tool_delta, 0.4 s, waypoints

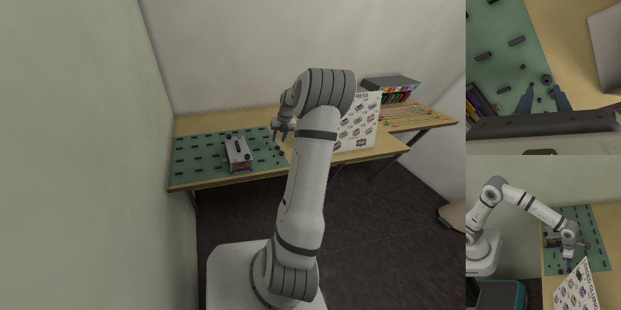R 242 532 637, -1 100 0, 100 1 -9, 38. Camera 1456, 0 72 70, 100 0 0

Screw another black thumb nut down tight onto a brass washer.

R501508555499500497500
